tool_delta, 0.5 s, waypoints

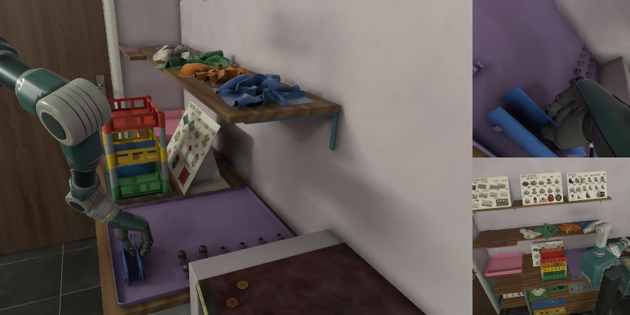R -269 635 844, 9 98 -15, 88 -1 47, 2, tips 15 37 125, 21 55 125, 3 53 126, -12 56 121, -27 53 109. Base. Camera 679, 0 38 92, 100 -1 0

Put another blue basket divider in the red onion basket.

R495500471499501500498t502518494i500491498m501495498r500492500l500497500 B500500500
